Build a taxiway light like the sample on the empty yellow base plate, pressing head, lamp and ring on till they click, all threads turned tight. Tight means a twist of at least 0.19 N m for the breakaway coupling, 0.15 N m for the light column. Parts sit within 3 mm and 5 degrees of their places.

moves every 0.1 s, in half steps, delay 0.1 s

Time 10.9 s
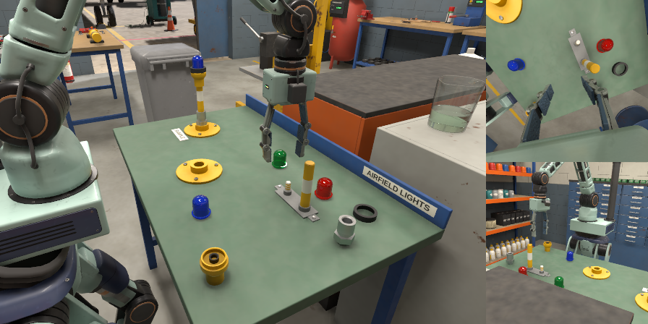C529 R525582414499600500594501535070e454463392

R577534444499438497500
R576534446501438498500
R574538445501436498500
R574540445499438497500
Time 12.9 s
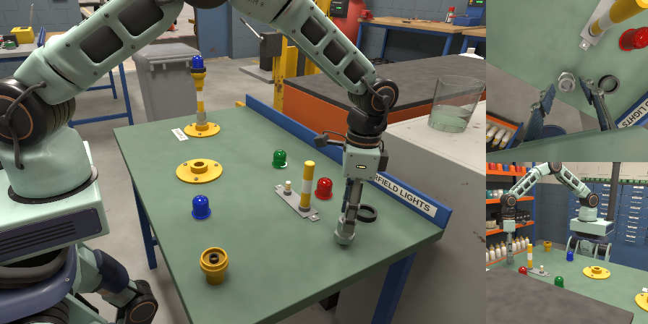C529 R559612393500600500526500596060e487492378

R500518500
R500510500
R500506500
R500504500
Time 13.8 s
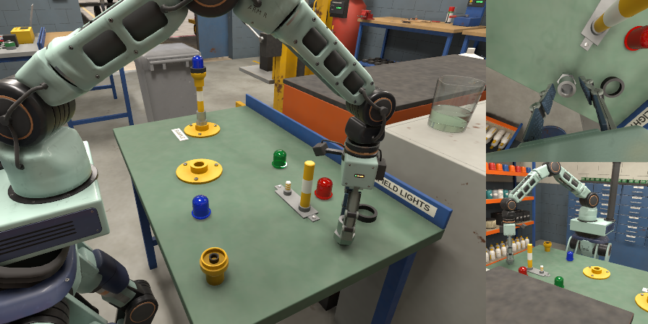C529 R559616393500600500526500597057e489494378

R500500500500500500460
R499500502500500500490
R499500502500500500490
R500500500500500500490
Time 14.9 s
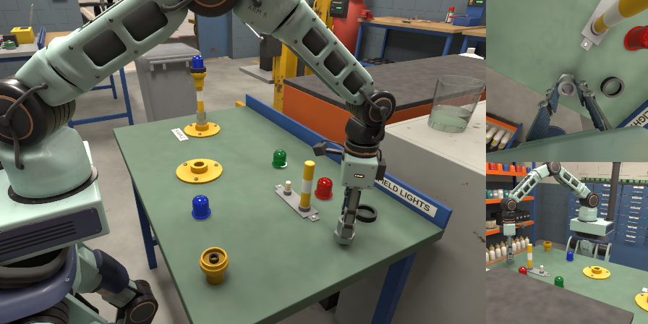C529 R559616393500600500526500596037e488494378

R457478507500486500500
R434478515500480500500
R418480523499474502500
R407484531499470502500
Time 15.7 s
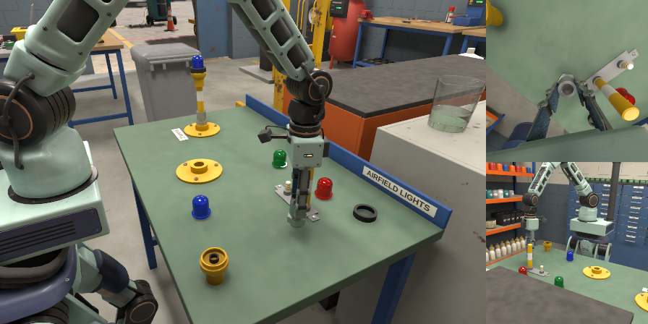C529 R529609402501600500494500600036e472475379

R413488553501470503500
R415490559501470503500
R418492562499470502500
R420492567499470502500
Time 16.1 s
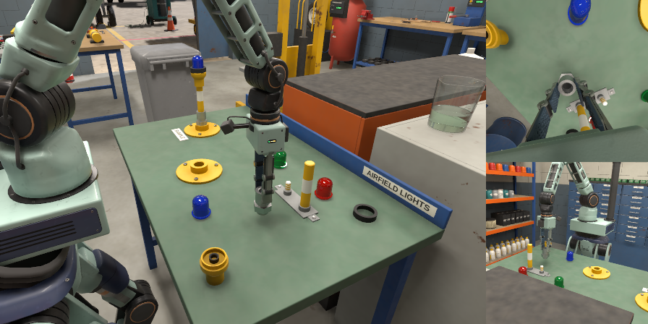C529 R509606413500600500471500596037e463468382

R423490571502470501500
R426490572502470501500
R429492576501470503500
R431494581499470502500
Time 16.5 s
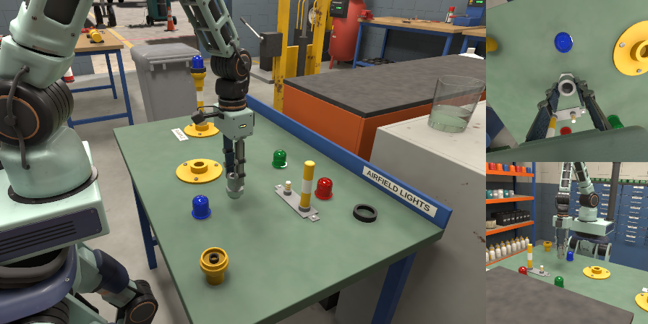C529 R492604428501600500450500586037e456464388

R438492582500470500500
R441492583502470501500
R444494587502470501500
R449496591502470501500
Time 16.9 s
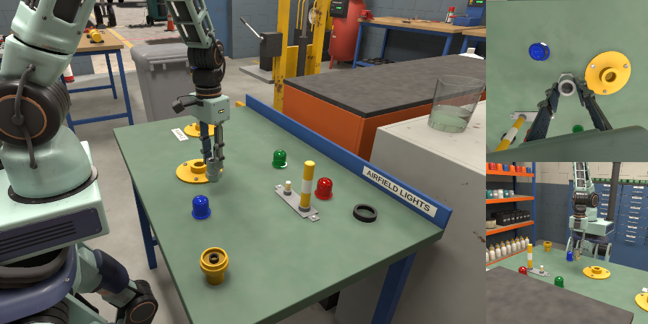C529 R477603446500600500431500572037e454464396

R453498591500470500500e504516550
R463498584502474501500e505518548
R472500568502478501500
R481504548502484501500
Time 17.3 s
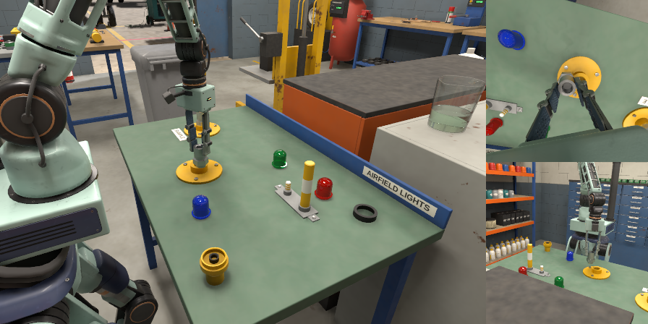C529 R467603465500600500417500555037e454467407

R490506533502490501500
R497502516
R498500504500498500500
hold
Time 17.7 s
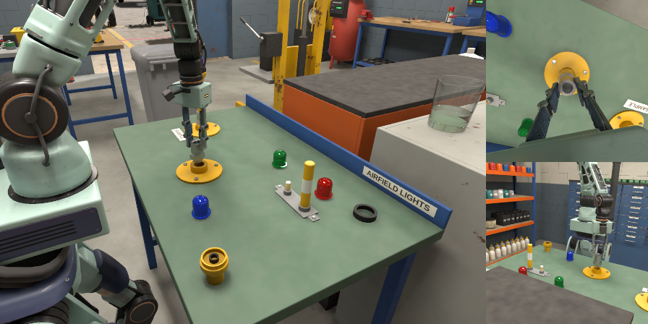C529 R464604473500600500412500548037e456470412

R500498500
R502500501
R502508501
R500518500
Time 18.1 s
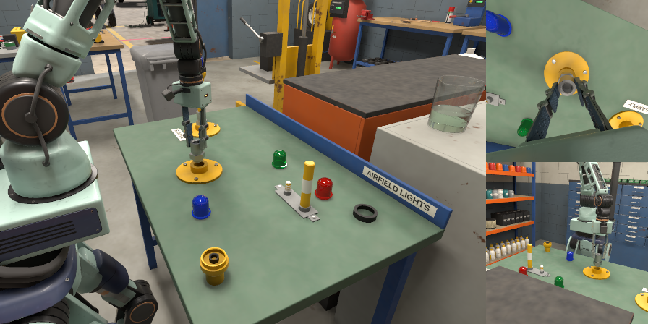C529 R464604473500600500412500547037e456470412

R500520500
R500516500
R500512500
R499510497
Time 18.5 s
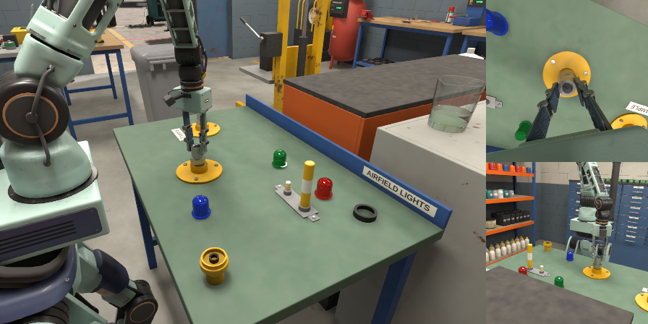C529 R464607473500600500412500547037e458472414

hold
hold
R496508498500524500500
R498508499500550500500
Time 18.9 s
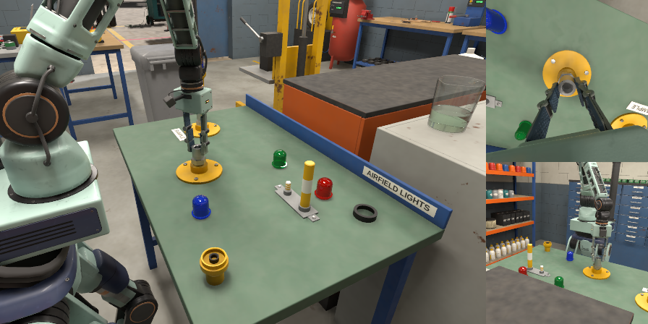C529 R465608473500600500412500547037e458472414

R498508499499576502500
R498508499501596503500
R499508502501602503500
R499508502501604503500
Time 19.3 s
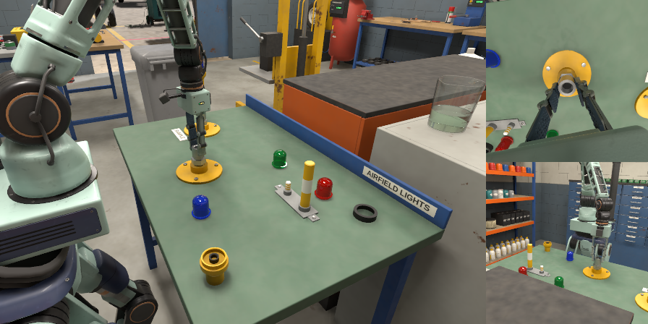C529 R465608473501600500457500590037e452471418

R499508502502604501500
R498508504502604501500
R500506504502606501500e468498523
R500506504502606501500
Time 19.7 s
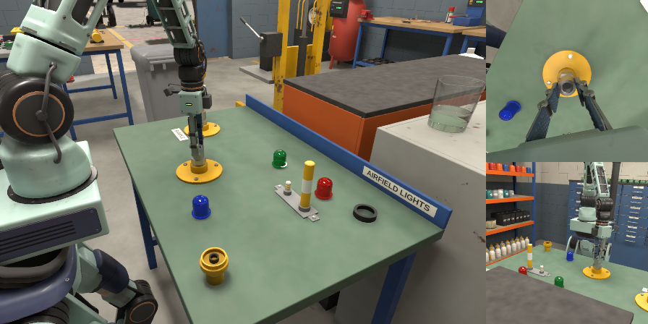C529 R465608473500600499523501597037e447470421

R498506504502604501500
R498508504503602499500
R498508504503604499500
R498506504503606499500
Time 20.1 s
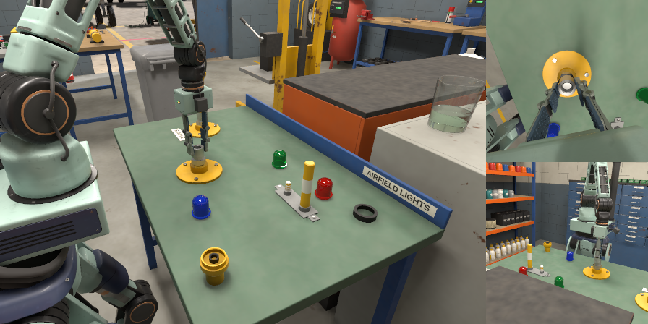C529 R465608473500600499585501552037e440469425

R498506504503604499500
R498506504502604501500
R498508504502604501500e468506523
R498508504502602501500
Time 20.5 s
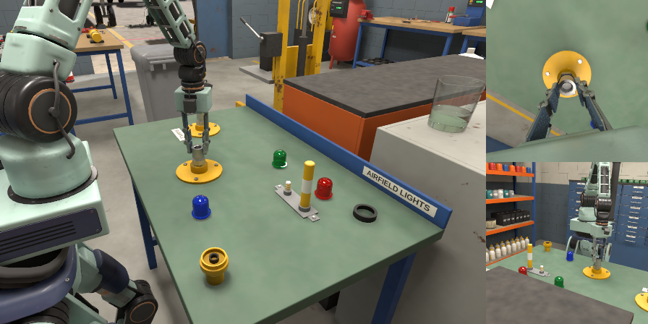C529 R465608473500600499597500476037e435469428

R498508504502604501500
R498508505502604501500
R498508505502604501500
R498508505502606501500
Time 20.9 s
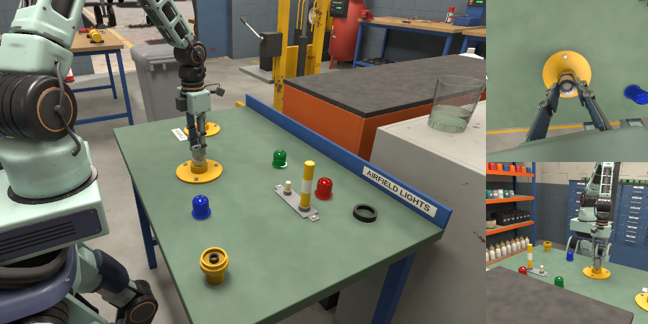C529 R465608473500600499552499415037e427470432

R498508505502604501500
R498508505502604501500
R496508505502602501500e468514523
R496508505502606501500e465516524
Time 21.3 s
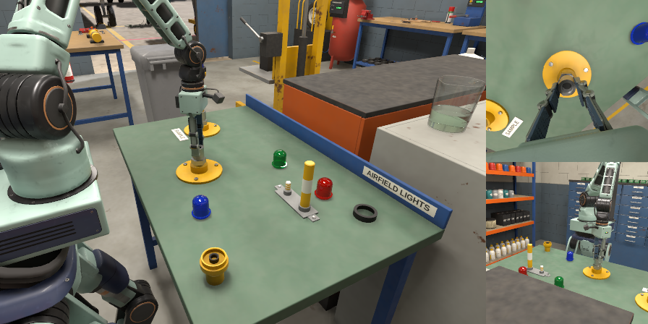C529 R465608473500600499477499403037e421472436

R496508505502606501500e466516522
R496508505502604501500
R496508505502604501500
R496508505502604501500
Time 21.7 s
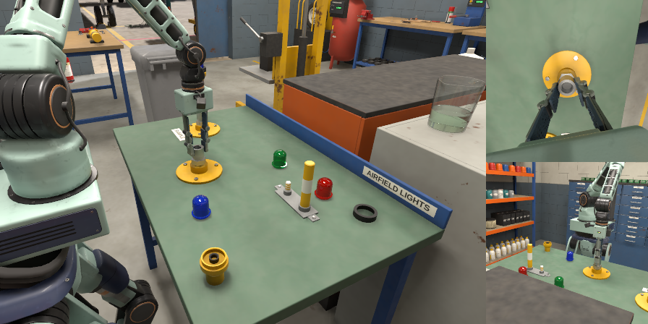C529 R465608473500600499414499449037e414475440

R496508505502604501500
R496508505502600501500
R496508505502584501500
R496508505502562501500e475522517
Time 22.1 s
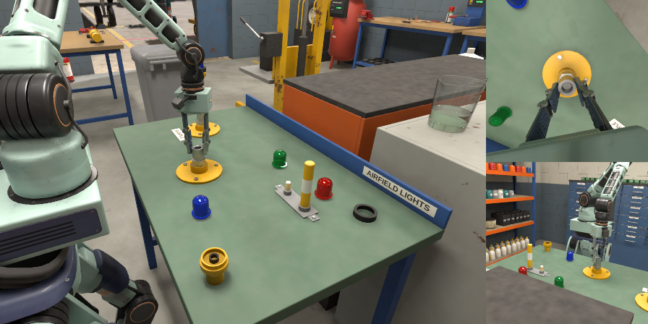C529 R465608473500600500403500523037e407479444

R496508505500534500500e484516512
Re498506505
hold
hold
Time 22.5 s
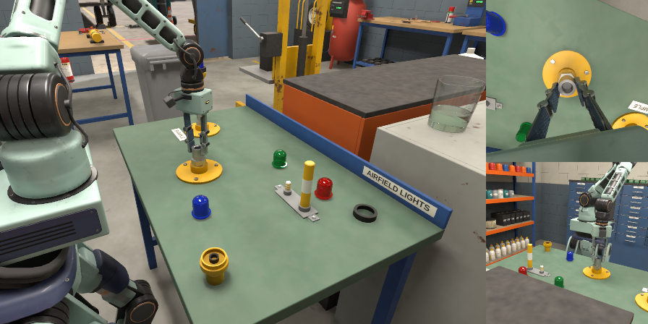C529 R465608473500600500414500550037e404481446

R496508505502500501512
hold
hold
hold
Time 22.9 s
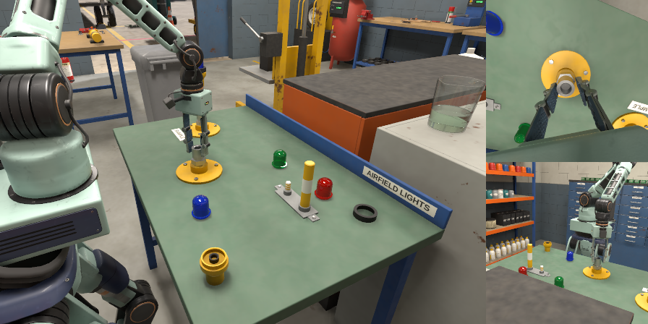C529 R465609473500600500413500550049e404481446

R500500500500496500500
R502502501500470500500
R502500501500440500500
R501500498500416500500
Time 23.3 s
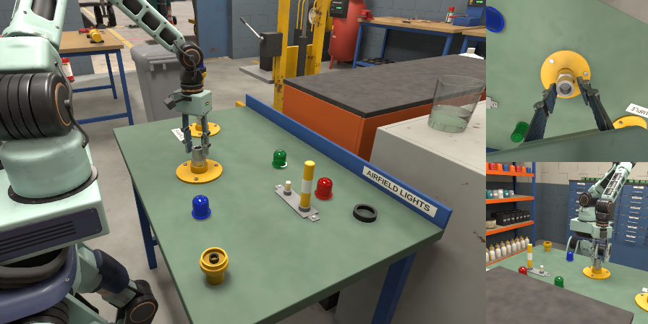C529 R465610473500600500409500542049e405481446

R501500498501400498500
R501502498499394497500
R501500498498394499500
R500500500500392500500e531486483
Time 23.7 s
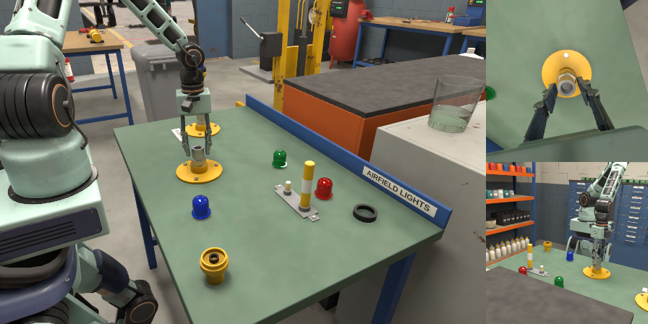C529 R465610473500600500404500472049e412476442

R502500501500392500500
R500502500501392498500
R500502500500394500500
R501502498500394500500
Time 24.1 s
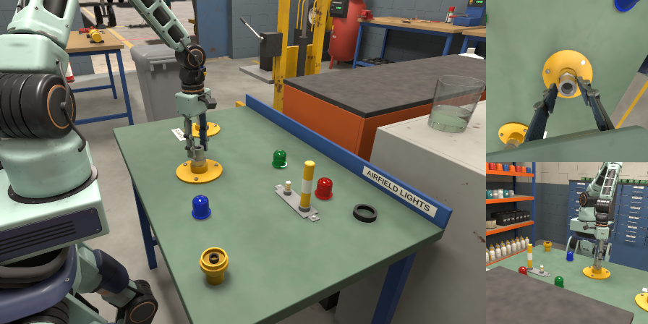C529 R465610473500600500456500410049e419473438

R502500501500394500500
R500500500500394500500
R500500500501392498500
R500502500501392498500
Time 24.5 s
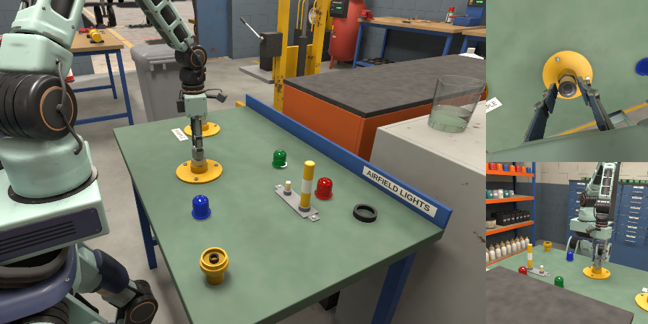C529 R465610473500600500535500406049e427471434

R500502500498394499500
R500500500498394499500
R500500500500394500500
R501502498500394500500e524498485
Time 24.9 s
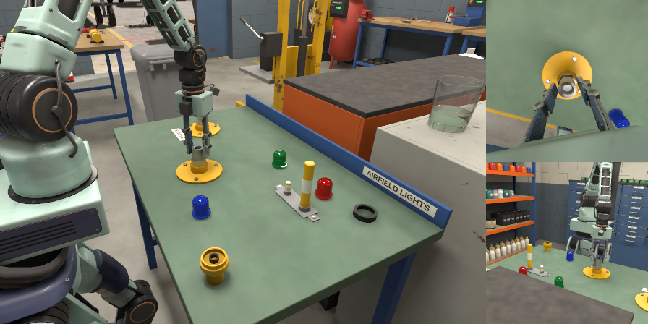C529 R465610473500600500593500462049e434470430

R501502498500394500500
R500502500501392498500
R502500501501394498500
R500500500498394499500
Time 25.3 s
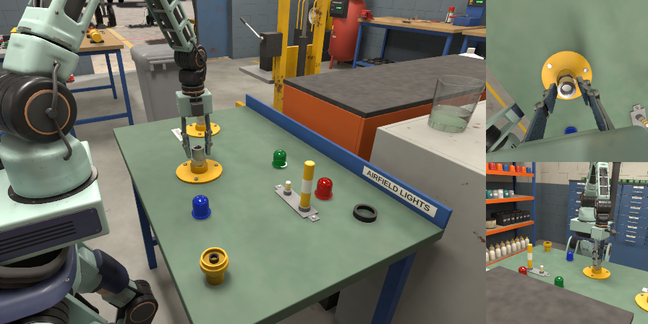C529 R465611473500600500591500542049e440470426

R500502500498392499500
R500502500500392500500
R501502498500394500500
R501502498500394500500
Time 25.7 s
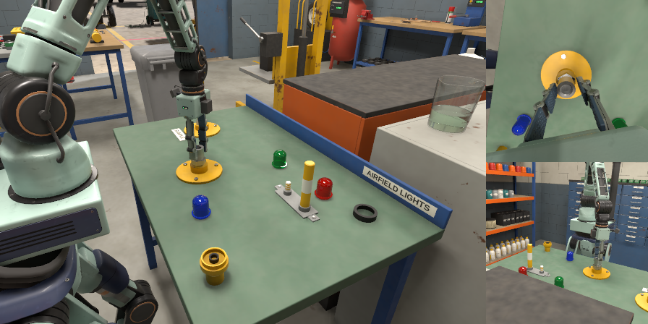C529 R465611473500600500530500595049e448471422

R500502500500394500500
R500500500501392498500e526506485
R500500500499396497500
R500502500498414499500
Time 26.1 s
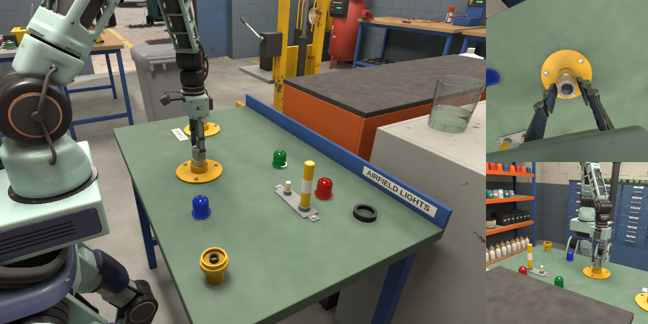C529 R465611473500600500451500587049e454472418

R500502500500432500500
R500500500500456500500
R498500499500478500500
R500500500500492500500
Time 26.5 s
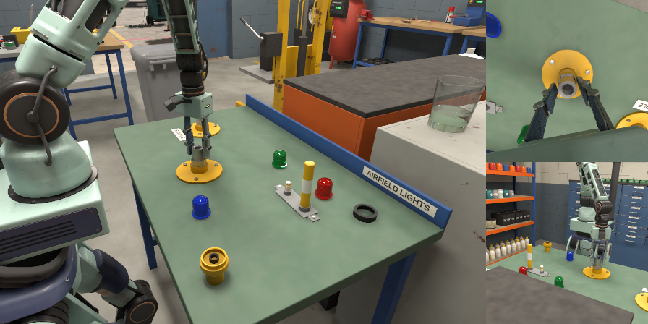C529 R465611473500600500414500551049e459474416

hold
hold
R500500500500500500460
R500500500500500500460
R500500500500500500460
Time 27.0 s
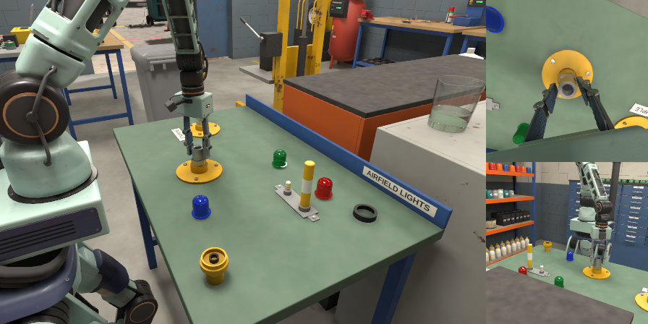C529 R465611473500600500412500547049e459474416

R500500500500500500460
hold
hold
hold
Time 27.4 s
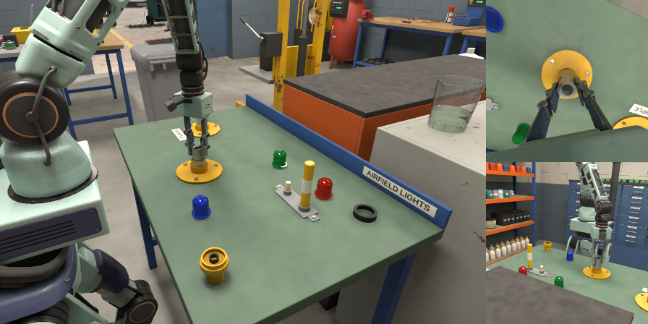C529 R465611473500600500412500547036e459474416

hold
R503500499500524500500
R503500499500552500500
R503500499500578500500
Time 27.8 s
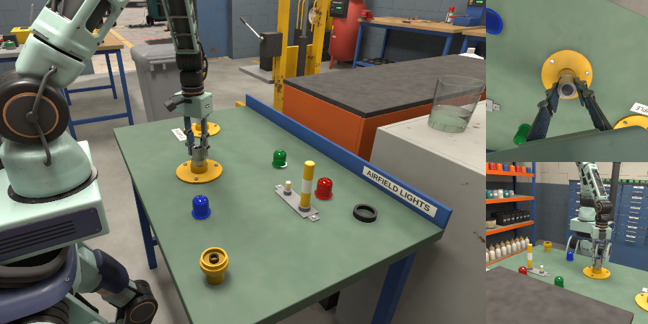C529 R465611473500600500415500553036e459474416

R503500499502596501500
R502500501502602501500
R502500501502602501500
R502500501502604501500
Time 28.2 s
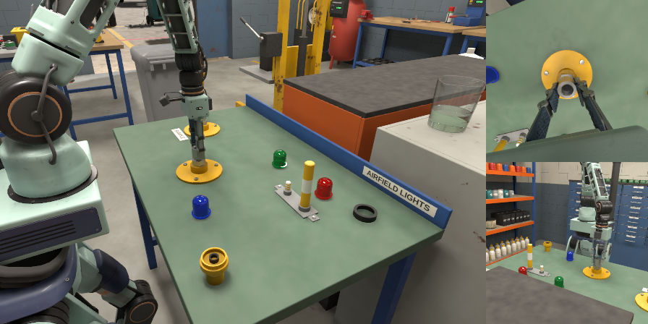C529 R465611473500600500466501594036e453472420

R502500501502604501500e466494518
R502500501502602501500
R501500503503602499500
R501500503503602499500
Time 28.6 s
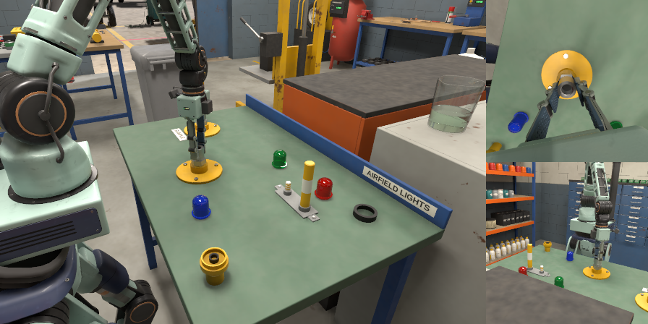C529 R465611473500600499543501590036e446471424

R501500503503602499500
R501500503503604499500
R501500503503602499500
R501500503503602499500
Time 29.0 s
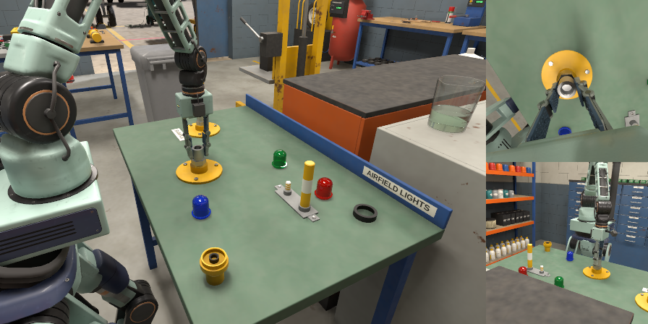C529 R465611473500600499594501533036e440471427

R501500503503604499500e464502521
R500500504502602501500
R500500504500602500500
R501500503502600501500
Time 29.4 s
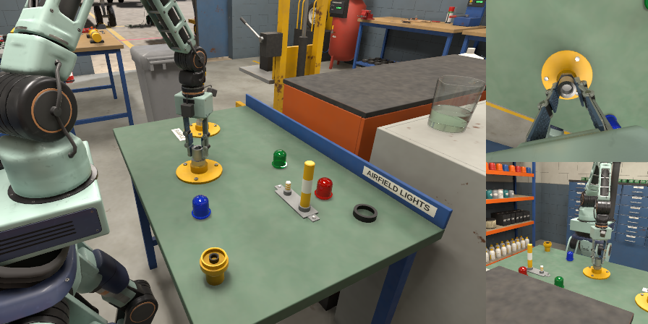C529 R465611473500600499590500456036e433471431

R501500503502602501500
R501500503502604501500
R501500503502604501500
R501500503502602501500
